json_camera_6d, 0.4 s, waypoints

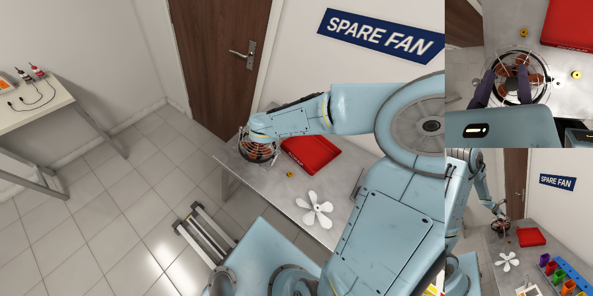R 192 -72 643, 37 -6 93, 83 48 -30, 42. Camera 661, 0 -56 -83
{"arm": {"position": [0.192, -0.072, 0.643], "rotation": [0.424, -0.877, -0.226, 0.826, 0.476, -0.300], "gripper": 0.042}}

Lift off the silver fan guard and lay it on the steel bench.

{"arm": {"position": [0.175, -0.056, 0.638], "rotation": [0.370, -0.875, -0.311, 0.835, 0.460, -0.301], "gripper": 0.042}}
